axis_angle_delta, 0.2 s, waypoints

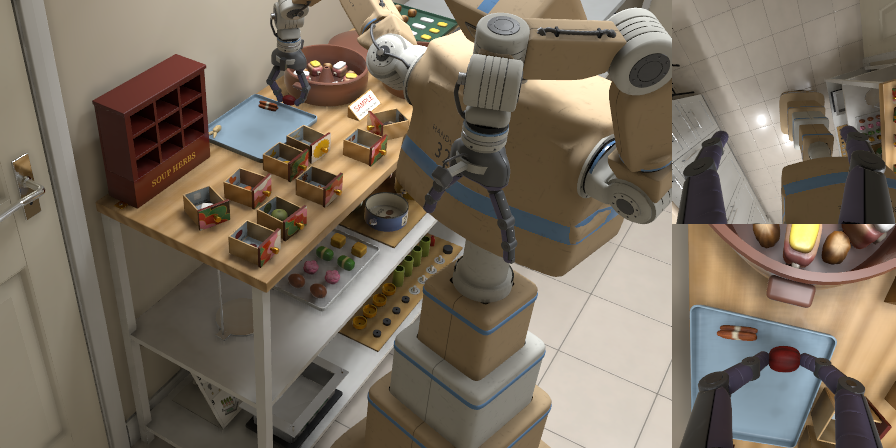R -76 -733 58, -1 0 -100, -43 90 0, 31, tips 0 -24 146, 0 24 146. L 364 186 418, 0 0 -100, 0 -100 0, 126, tips 0 75 146, 0 -74 147. Base. Camera 1153 721 1158, -55 -56 -62, -73 68 4

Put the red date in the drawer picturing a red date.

right position: 1.4 1.2 2.8; rotation: 0.21 -0.15 0.97 1.0; gripper: 1.6; thumb: 0.0 0.9 -0.3; index: 0.0 -1.2 -0.3
left position: 0.0 0.0 0.0; rotation: -0.90 -0.44 0.01 0.1
base: 0.0 0.0 0.0
